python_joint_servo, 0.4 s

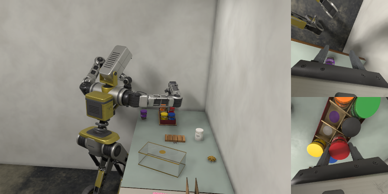R joints 81 51 -77 85 83 -96 -41, 503 -300 111, 0 0 -100, 96 -27 0, 56. L joints 122 18 -119 116 113 -62 25, 340 39 133, 0 0 -100, 86 51 0, 65. Torso joints 317. Base. Camera -1293 -1074 938, 81 47 -35, 50 -86 2
right.servo_j([1.413, 0.883, -1.340, 1.481, 1.457, -1.670, -0.714])
right.gripper.move(0.056)
left.servo_j([2.137, 0.310, -2.074, 2.030, 1.968, -1.087, 0.441])
left.gripper.move(0.065)
torso.move(0.317)
base.move(0.000, 0.000, 0.000)

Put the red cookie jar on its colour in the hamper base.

right.servo_j([1.382, 0.883, -1.404, 1.476, 1.444, -1.578, -0.714])
right.gripper.move(0.045)
